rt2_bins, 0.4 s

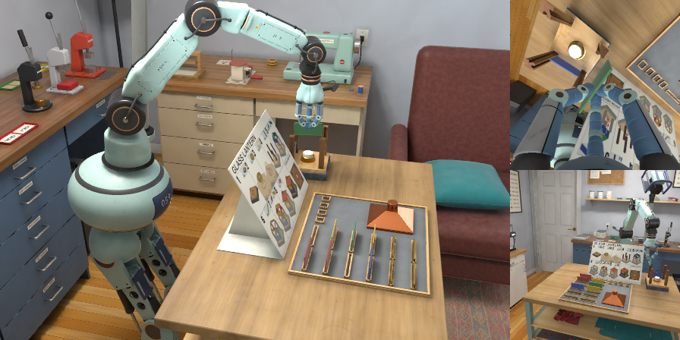R 518 221 1071, -1 6 -100, 12 -99 -6, 1, tips 0 -10 147, 6 5 146, -6 5 147. Base. Camera 742 -1400 1780, -21 85 -48, 97 24 0

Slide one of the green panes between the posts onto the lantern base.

0 125 140 122 129 129 117 255 128 128 128 128 128 128 128 128 128 128 128 128
